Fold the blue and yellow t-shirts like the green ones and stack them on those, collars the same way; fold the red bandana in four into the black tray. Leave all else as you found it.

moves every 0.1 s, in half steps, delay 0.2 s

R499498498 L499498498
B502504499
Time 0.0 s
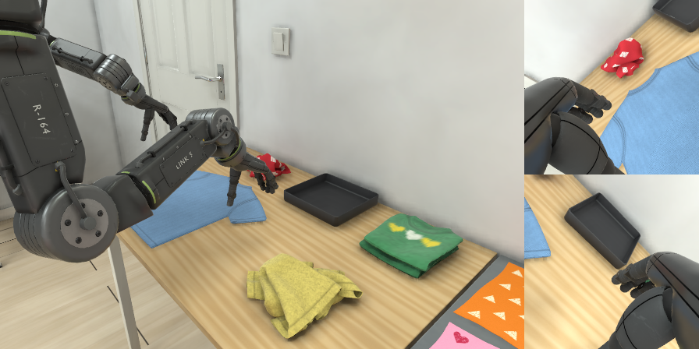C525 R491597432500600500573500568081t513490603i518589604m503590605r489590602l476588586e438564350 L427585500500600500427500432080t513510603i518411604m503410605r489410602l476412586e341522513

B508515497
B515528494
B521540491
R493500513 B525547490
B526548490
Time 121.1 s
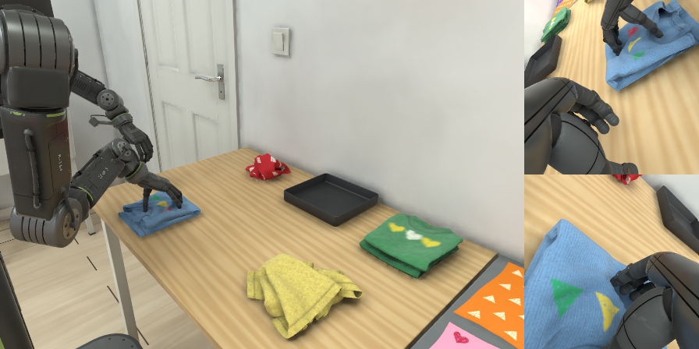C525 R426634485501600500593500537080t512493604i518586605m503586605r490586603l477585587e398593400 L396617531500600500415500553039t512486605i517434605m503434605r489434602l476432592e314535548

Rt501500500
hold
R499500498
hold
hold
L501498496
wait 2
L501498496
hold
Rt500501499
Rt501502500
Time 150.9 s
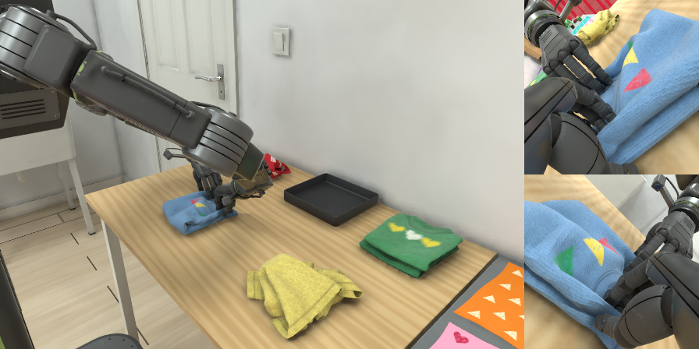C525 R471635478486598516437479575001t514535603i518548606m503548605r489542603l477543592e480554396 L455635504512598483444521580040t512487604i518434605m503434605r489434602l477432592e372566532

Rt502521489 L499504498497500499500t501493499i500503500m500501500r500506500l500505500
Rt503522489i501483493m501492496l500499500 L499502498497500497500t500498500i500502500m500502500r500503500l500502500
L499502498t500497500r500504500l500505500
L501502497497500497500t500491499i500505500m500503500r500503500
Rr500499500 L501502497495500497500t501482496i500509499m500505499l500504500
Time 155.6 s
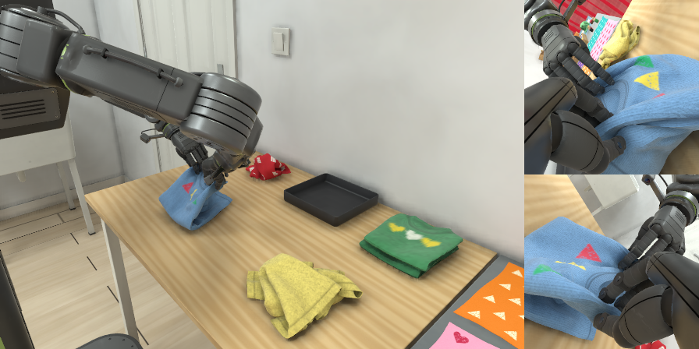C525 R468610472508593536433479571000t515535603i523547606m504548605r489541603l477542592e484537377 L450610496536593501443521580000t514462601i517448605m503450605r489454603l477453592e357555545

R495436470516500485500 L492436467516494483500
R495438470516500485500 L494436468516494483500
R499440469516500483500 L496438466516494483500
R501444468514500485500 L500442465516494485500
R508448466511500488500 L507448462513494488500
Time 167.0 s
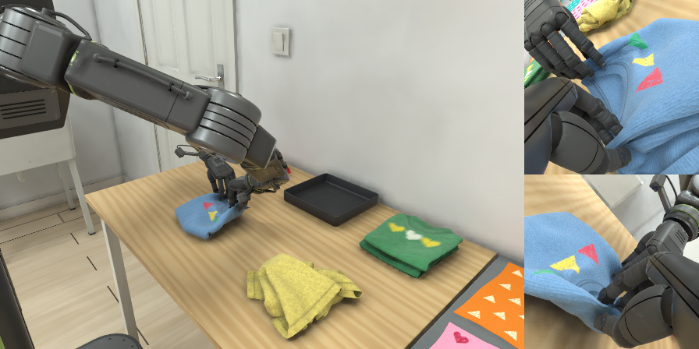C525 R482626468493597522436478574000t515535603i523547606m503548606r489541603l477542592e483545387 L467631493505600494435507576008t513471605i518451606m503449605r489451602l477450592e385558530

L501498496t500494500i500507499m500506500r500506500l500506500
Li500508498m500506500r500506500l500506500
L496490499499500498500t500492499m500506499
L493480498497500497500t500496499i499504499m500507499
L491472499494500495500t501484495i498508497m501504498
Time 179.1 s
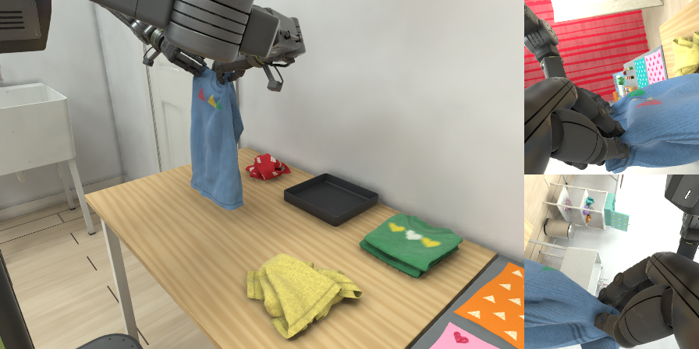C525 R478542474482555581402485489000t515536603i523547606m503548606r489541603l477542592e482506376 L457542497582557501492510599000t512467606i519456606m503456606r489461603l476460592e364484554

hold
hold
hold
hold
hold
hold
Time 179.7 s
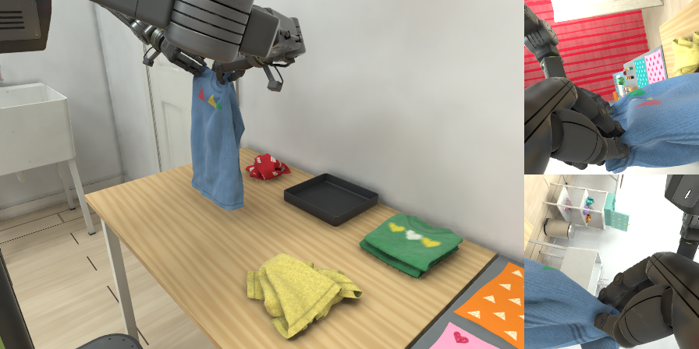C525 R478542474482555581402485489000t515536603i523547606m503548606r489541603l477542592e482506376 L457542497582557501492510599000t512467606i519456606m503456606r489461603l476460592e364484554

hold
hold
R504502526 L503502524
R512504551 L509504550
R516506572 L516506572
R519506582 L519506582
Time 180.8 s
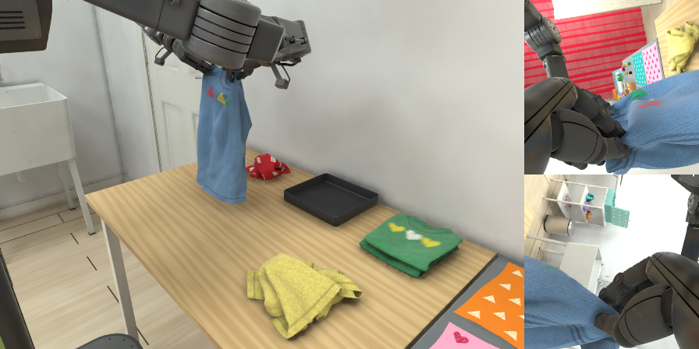C525 R483544490482555581402485488000t515536603i523547606m503548606r489541603l477542592e483510393 L462544513582557501492510599000t512467606i519456606m503456606r489461603l476460592e367477553

R519506582 L519506582e511516496
R517510574e486492603 L517510574e513526496
R512514565 L512514565e514530498
R506518546 L506520546e512532498
R498528526e486502544 L498528528e506536498
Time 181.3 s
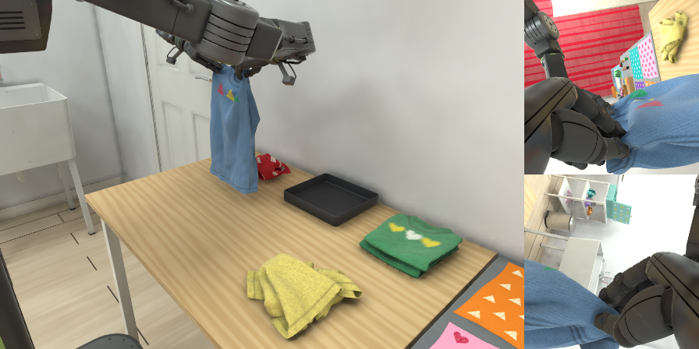C525 R487546506481555581402485488000t515536603i523547606m503548606r489541603l477542592e482511412 L466545529583556501492510599000t512467606i519456606m503456606r489461603l476460592e369478552

R492534507e487512527 L490536509
R487540493 L486540494
R483544484 L483546484
R479550479 L479552479
R473556475497500499500 L474556477
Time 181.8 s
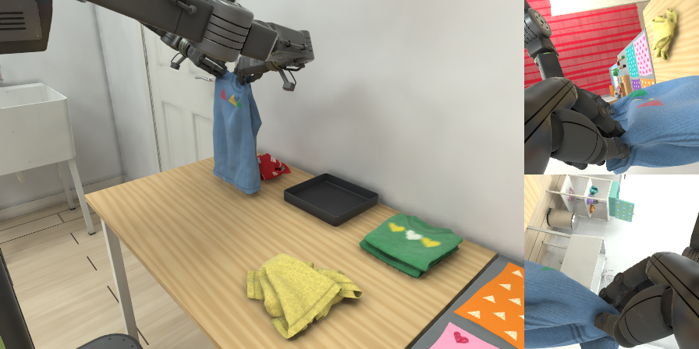C525 R488550512482556581402485488000t515536603i523547606m503548606r489541603l477542592e480512420 L467550535582557501492510599000t512466606i519456606m503456606r489461603l476460592e370484552

R470562472496500499500 L470560472
R467564466494500500500 L465564467
R462568464 L462568464
R458570461494498500500 L458572461
R455572457494498500500e489528472 L456574459
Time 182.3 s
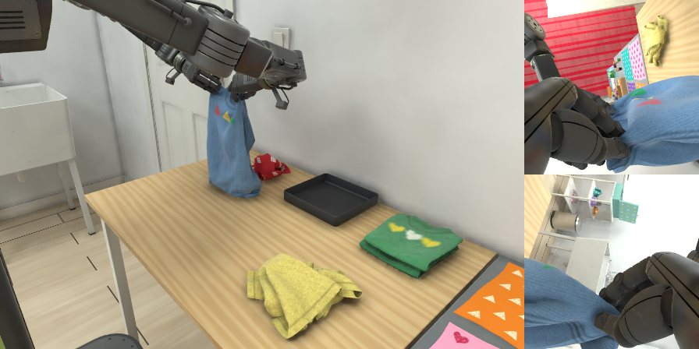C525 R483563508482557580402485489000t515536603i523547606m503548606r489541603l477542592e478518416 L462562530583556501492510599000t512467606i519456606m503456606r489461603l476460592e367492552

R452572454489498499500e489526472 L452574454501502502500
R450574453487500500500e491524469 L449574451499502504500
R446576448485500500500e488526468 L446574448498500507500
R442576447485500500500e486526469 L444576446498500507500
R441576445484500501500e484526469 L441578445499500509500
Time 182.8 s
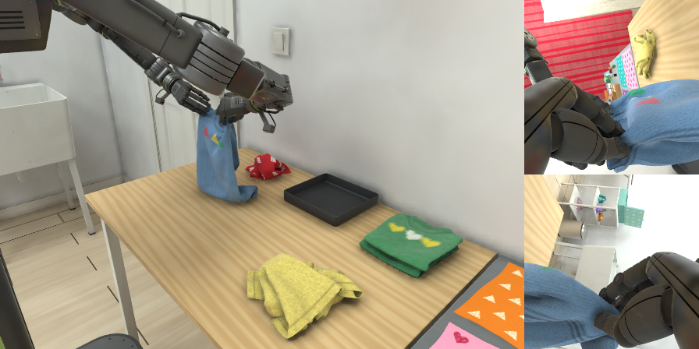C525 R474577500482561577402485489000t515536603i523547606m503548606r489541603l477542592e476523409 L454577523582557501492510599000t512466606i519456606m503456606r489461603l476460592e363502551

R441576443484500501500e485524471 L441578443499500509500
R441574445484500501500 L441576443499500509500
R441572445484500501500 L441574445498500507500
R444570446485504500500 L443568444498496507500
R442566447487508500500 L446566446498492507500
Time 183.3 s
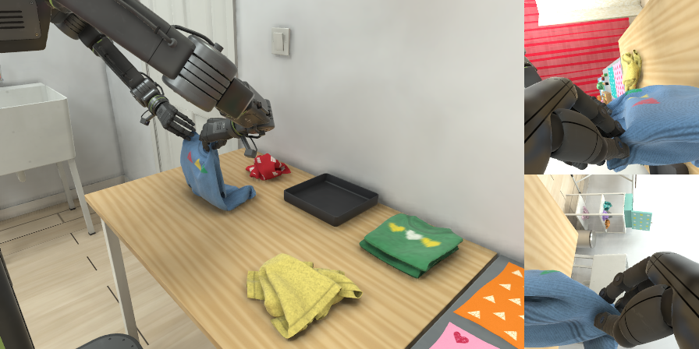C525 R464591491482568571402483491000t515536603i523547606m503547606r489541603l477542592e473528403 L444591513579561500492511599000t512466606i519456606m503456606r489461603l476460592e358512548

R444562448487512500500 L446562446499490509500
R444558448488514502500 L446560448499488509500
R446556448488516502500e482518464 L446558448499488509500
R447556450490516501500e481518466 L446556448498488507500
R447556451490516501500e480516469 L447554450498488507500
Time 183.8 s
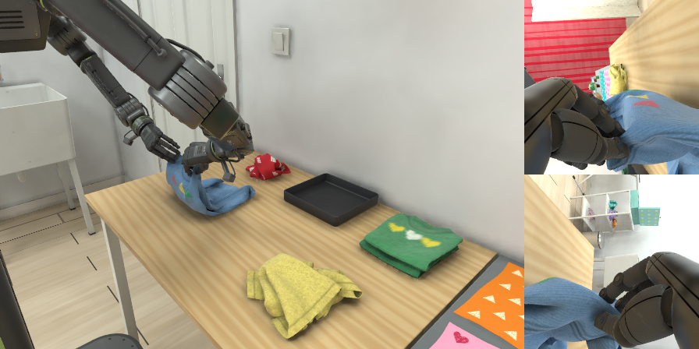C525 R452606480485575564402482498000t515536603i523547606m503547606r489541603l477542592e469533395 L432606502576565503486511598000t512466606i519456606m503456606r489461603l476460592e351523543

R447552451490516501500 L449552451498486507500
R450546453492520500500 L452546454497484505500
R453540456494526500500 L455542455499484503500
R455534457498530501500 L455534457500482500500
R456530459500530500500 L458532459500482500500
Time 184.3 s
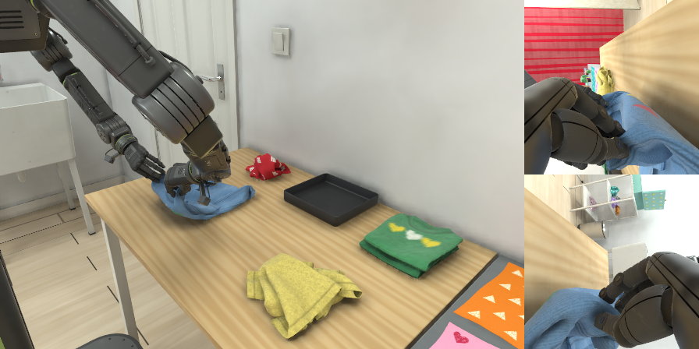C525 R442617471492579560402481511000t515536603i523547606m503547606r489541603l477542592e465537389 L422617493572569508477512597000t512466606i519456606m503456606r489461603l476460592e342534535

R458528461500532500500e451524444 L458528461500480500500
R457528463500532500500e442526442 L461528462500480500500
R460528464500532500500e434526443 L462526464500480500500
R460526466500530500500e431524446 L462526466502482499500
R471518473500522500500 L471518473502486499500
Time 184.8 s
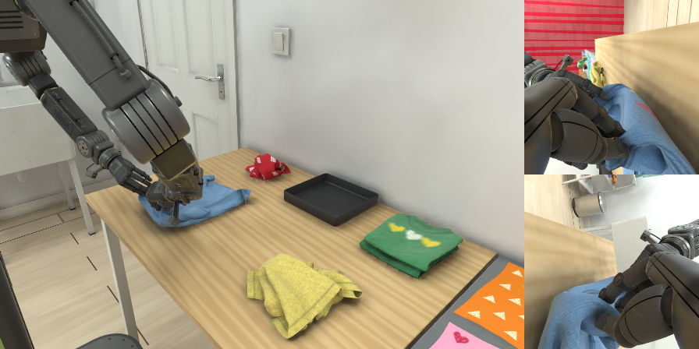C525 R434624463504580560407481531000t515536603i523547606m503547606r489541603l477542592e456541378 L414623485570570517465513593000t512466606i519456606m503456606r489461603l476460592e329542524

hold
hold
hold
hold
hold
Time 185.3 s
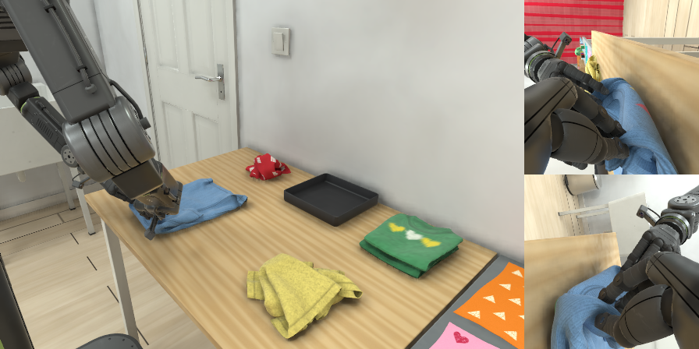C525 R429627459512580559412481543000t515536603i523547606m503547606r489541603l477542592e447544371 L409627481568569523458512590000t512466606i519456606m503456606r489461603l476460592e322546514

hold
L497500499
Ri494485494
Rt500516493i494488495m501494497r500501500l500501500 Lt502480492i498512495m501506497r500498500l500497500
Rt499504499i495495498m501498499r500505500l499505500 Lt501493496i499503498m501500498r500493500l500493500
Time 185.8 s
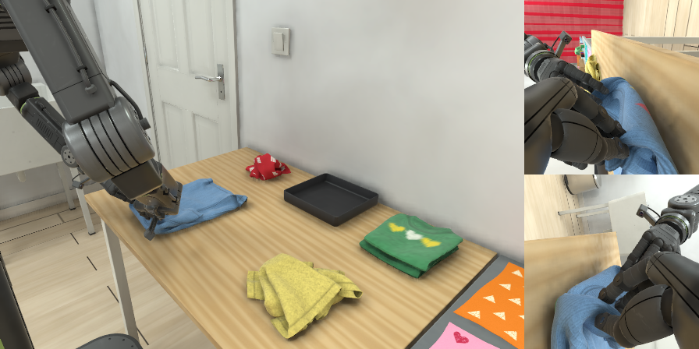C525 R429627459512580559412481544000t515536603i523547606m503547606r489541603l477542592e447544371 L409627481568569523457512590000t512466606i519456606m503456606r489461603l476460592e322546514

Rt499496501i496501499m500500499r500506499l500506500 Lt500502499i499495500m501496499r500491500l500490500
Rt500495501m500501499r500507500l501506500 Lt500503499r500492500
Rt500495501i499501499l501504500 Lt501503499i499497499m500496500
hold
Rt500499500 Li500501499m500499500
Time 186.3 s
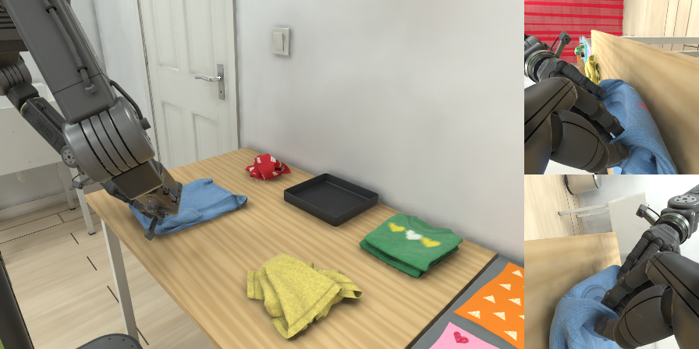C525 R429627459512580559412481544004t513531604i518548605m503548605r489547602l477548592e447544371 L409627481568569523457512590004t512469605i518451606m504453605r489453602l477451592e322546514

Rt500498500i500502501m500502501r500503500l500503500 Lt500503500i500498500m500498500r500497500l500497500
hold
Rt500497500i500503500m500504500r500504500l500504500 Lt500503500i500496500m500497500r500496500l500496500
Rt500497500i500503500m500504500l500504500 Lt500503500m500497500r500497500l500497500
Rm500503500
hold
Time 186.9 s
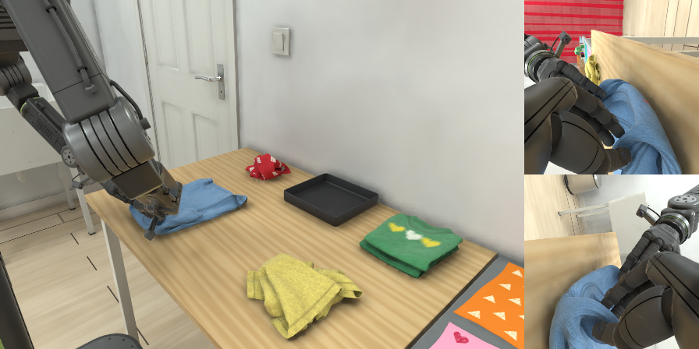C525 R429627459512580559412481544010t513528604i517550606m503550605r489551602l477553592e447544371 L409627481568569523457512590010t513472604i517449605m503449605r489449602l476447592e322546514

Rt500498500i500502500m500502500r500502500l500502500 Lt500503500i500497500m500497500r500497500l500497500
Rt500497500i500503500m500503500r500503500l500502500
Rl500502500
Rm500501500
Rt500498500i500502500m500502500r501502500l500502500 Lt500503500i500497500m500497500r501497500l500497500
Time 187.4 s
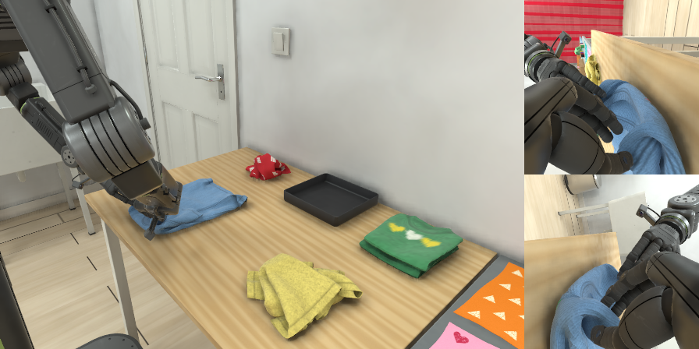C525 R429627459512580559412481544018t512524604i517555606m503555605r489555603l477557592e447544371 L409627481568569523457512590019t513476604i517445605m503445605r489445602l476443592e322546514

Rt500497500i500503500m500502500r501503500l500503500
Ri500502500
hold
Rt500498500i500502500m500502500r500502500l500502500 Lt500503500i500497500m500497500r500497500l500497500
Rt500497500i500503500m500503500r500502500l500503500
Lm500498500
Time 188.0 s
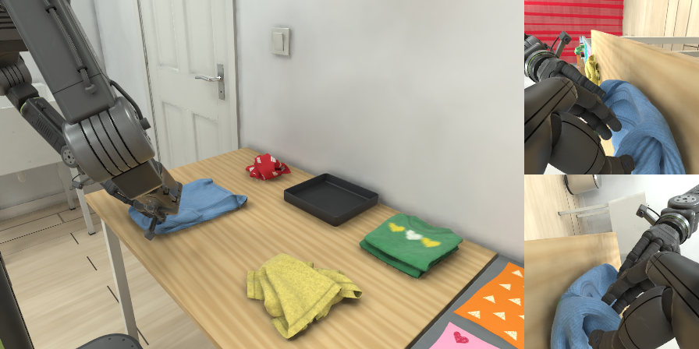C525 R429627459512580559412481544025t512521604i517558606m503558605r490559603l477560592e447544371 L409627481568569523457512590025t512479604i517442605m503442605r490442602l476440592e322546514

hold
Rt500498500i500502500m500502500r500502499l500502500 Lt500503500i500498500m500498500r500497500l500497500
Rt500497500i500502500m500503500r500503499l500502500 Li500498500
Rl500502500 Lm500498500
hold
R499496496 L498496501
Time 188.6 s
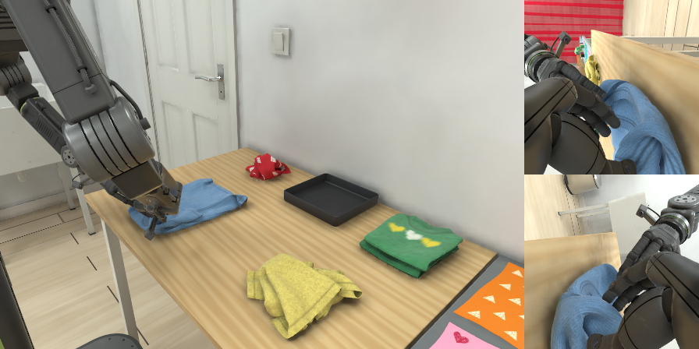C525 R429627459512580559412481544033t512516604i518562606m503562605r490562602l477564592e447544371 L409627481568569523457512590033t512484604i517438605m503438605r490437603l476435592e322546514

R504482486 L487482504
R509466474 L476466510
R512454465 L466452513
R513450467 L464448518499500503500
R515462487492502502500 L472460523495498512500
R516480512481504506500 L484474530490496522500
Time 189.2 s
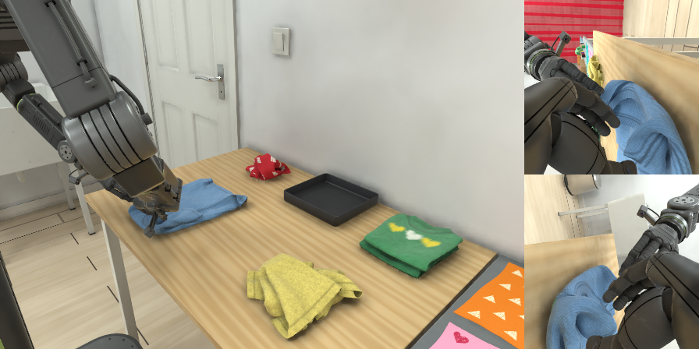C525 R431623456512580559412481544035t512515604i518563606m503563605r490563602l477565592e449541367 L406623482568570523457512590034t512484604i517437605m503437605r490436603l476435592e318544516

R518494530473506508500e576472564 L497486537486494529500
R519500540469508508500e583468585 L502492539482492535500
R521502542467508508500e583464598 L502494541482492537500
R521504542467508508500e574462605 L500494540483492539500
R521504540468508510500e565460610 L499494538483492539500e551462564
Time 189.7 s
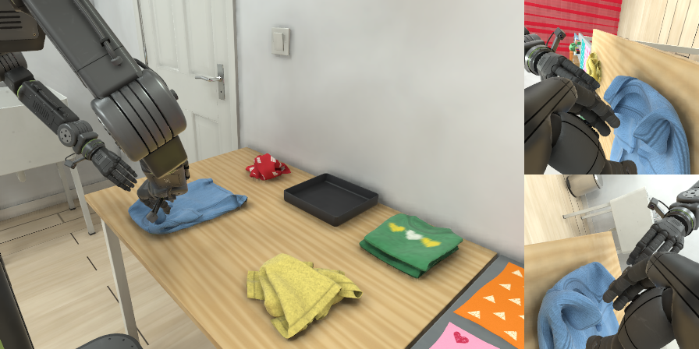C525 R433619456511586551414483547035t512515604i518563606m503563605r490563602l477565592e460535372 L403618487559578521454511588034t512484604i517437605m503437605r490436603l476435592e317537524

R521504540467508508500e555460609 L500494540483492539500e559458563
R521502542465508509500e541464607 L502494539483492539500
R521504542465508509500t501501500m500499500e529470600 L502494539483492539500
R521504542465508509500e518476593 L502494539483492539500
R522504543467508508500e508482586 L500496542483492541500
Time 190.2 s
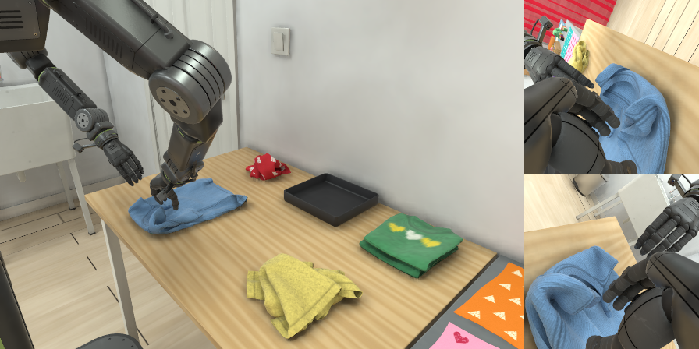C525 R437620465507596528418489556035t512515604i518563606m503563605r490564602l477565592e473528392 L402618496533593513446508584034t512484604i517437605m503437605r490436603l476435592e327530536

R522504543467508508500e500488580 L500496542483492541500
R519502540469508508500 L502494539485492538500
R511502530476506505500 L502494527487496527500
hold
hold
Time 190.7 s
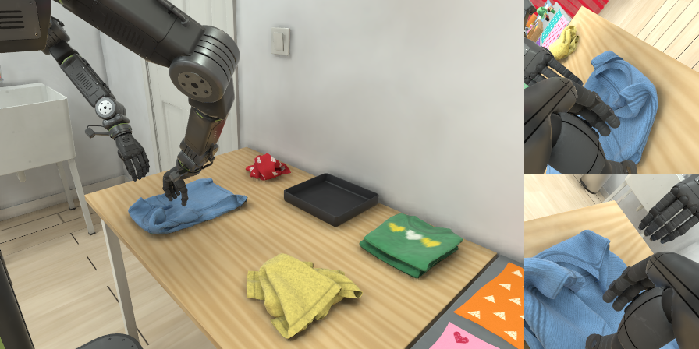C525 R441622472502600508421497561034t513516604i518563606m503562605r490564602l477565592e475525409 L402617503509599504440502580034t512484604i517437605m503437605r490436603l476435592e340521545

R500498500
hold
hold
hold
hold
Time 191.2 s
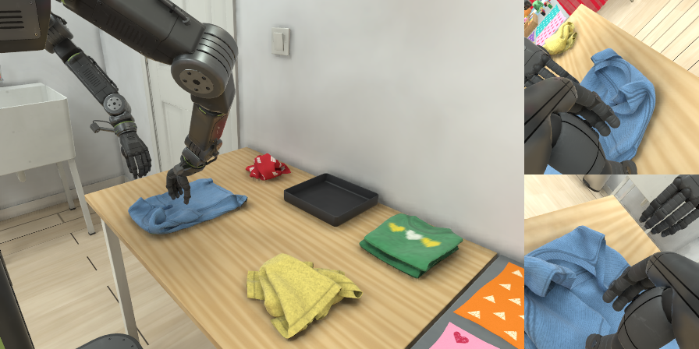C525 R442622474500600500422500563034t513516604i518563606m503562605r490564602l477565592e474524413 L402617505500600500439500579034t512484604i517437605m503437605r490436603l476435592e342521545

R496510508499500498500
R492520515497500497500
R488530523496500495500
R487534525496500493500
R485536528496500493500
R487534525496500493500
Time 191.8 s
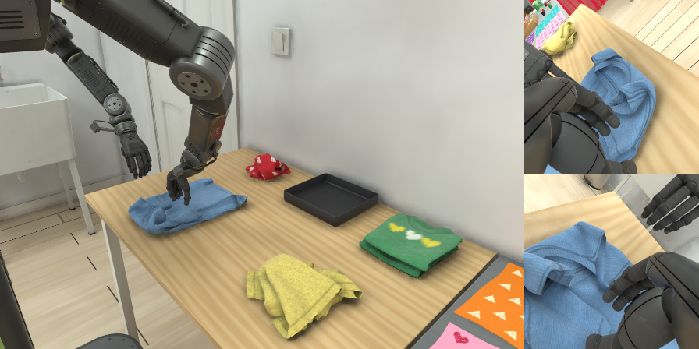C525 R442624476501600499422501563034t513516604i518563606m503562605r490564602l477565592e472526415 L402617505500600500439500579034t512484604i517437605m503437605r490436603l476435592e342521545

R491530519
R493526511
R497522503499500498500
R496520499
R497520499
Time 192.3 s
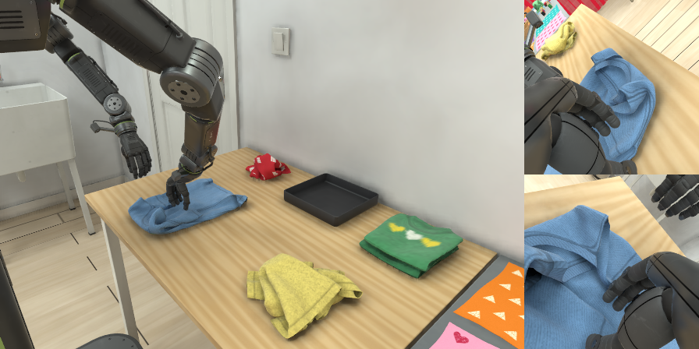C525 R440631481505600496422506563034t513516604i518563606m503562605r490564602l477565592e466531422 L402617505500600500439500579034t512484604i517437605m503437605r490436603l476435592e342521545

R497518499
R497514499
hold
hold
hold
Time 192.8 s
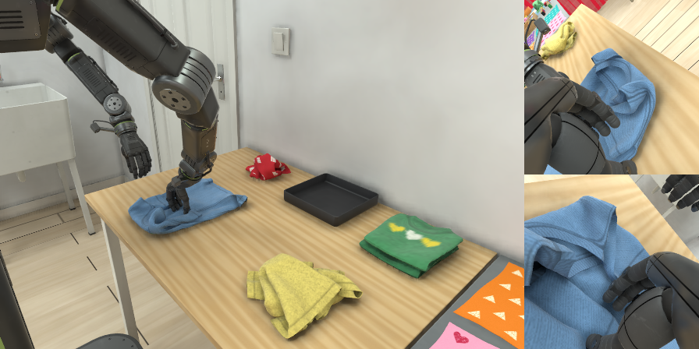C525 R440635481505600495422507563034t513516604i518563606m503562605r490564602l477565592e463534422 L402617505500600500439500579034t512484604i517437605m503437605r490436603l476435592e342521545

hold
hold
hold
R501498497
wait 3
R501498496t500502500i500498500m500498500r500498500l500498500
Rt500508499i500494499r500493500l500493500
R503500495t501516497i500490498m500496499
R503500495t502522494i500487497m500494498r500494500l500494500
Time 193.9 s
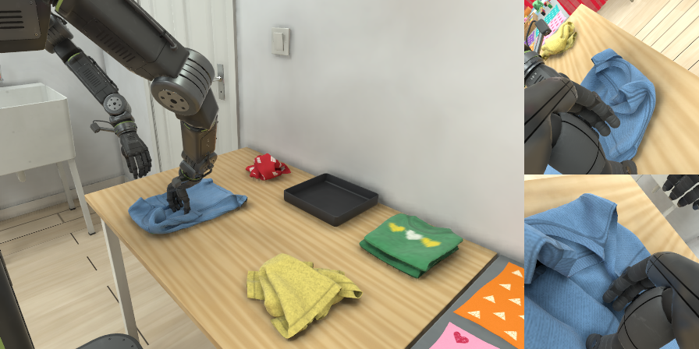C525 R440636481505600495422507563033t513517604i518562606m503562605r490563602l477565592e462535422 L402617505500600500439500579034t512484604i517437605m503437605r490436603l476435592e342521545

R503500495t502518494i500489497m500493498r500495500l500496500
R503498495t501512496i500492498m500494499r500495500l500496500
R503498495t500506498i500495499m500495500r500495500l500496500
R503498495t500506498i499494499m500496500l500496500
R503500495t500507498i499493499m500496500r500497500l500496500
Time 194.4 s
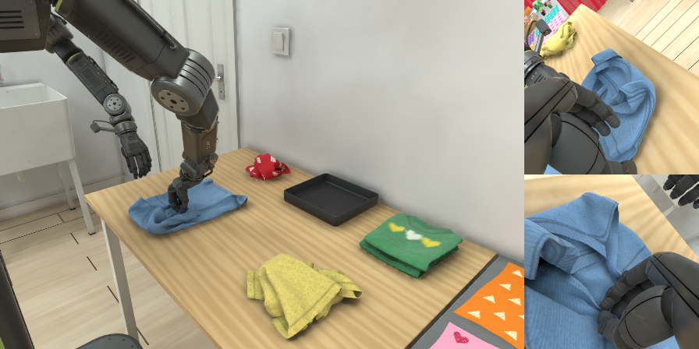C525 R441636481505600495422507563002t515537599i518549603m503554603r490554602l477556592e463535422 L402617505500600500439500579034t512484604i517437605m503437605r490436603l476435592e342521545

R503500495t500508497i499492498r500497500l500496500
R505500494t501509497m500497500r500497500l500496500
Rt501510496i500491497m500497499r500496500l500497500
R505498494i500490497m500497499l500498500
R504498492t501510495m500497499r500497500l500498500
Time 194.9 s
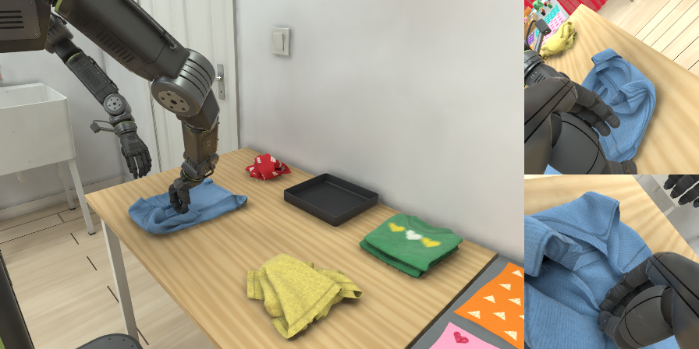C525 R441636480505600495422507563000t514538601i517549604m503549604r490549602l476551592e463535421 L402617505500600500439500579034t512484604i517437605m503437605r490436603l476435592e342521545

Rt501511495i500489496
R503500495i500489496m500497500l500498500
Rr500499500
R501498496t501511495i499489496
R503488495t501512495i499488496m501497499r500499500l501499500e513486502
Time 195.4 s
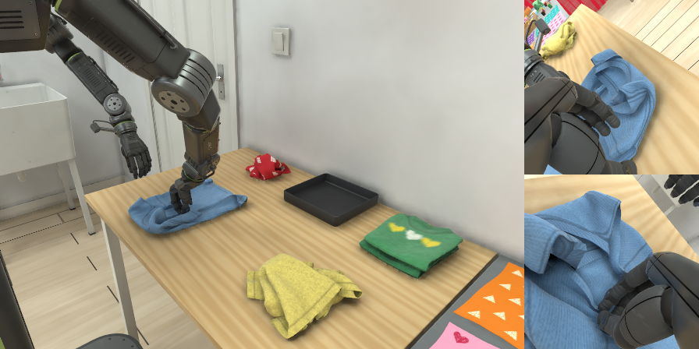C525 R442636480505600496422507563000t514538601i518549605m503547603r490545602l476547592e463535421 L402617505500600500439500579034t512484604i517437605m503437605r490436603l476435592e342521545

R504476492r500499500
R506468492m500497499r500499500l500499500
R505462490t501511495i499488495m500496499r500498500l500498500
R507462487t501512495
R505462488i498487495
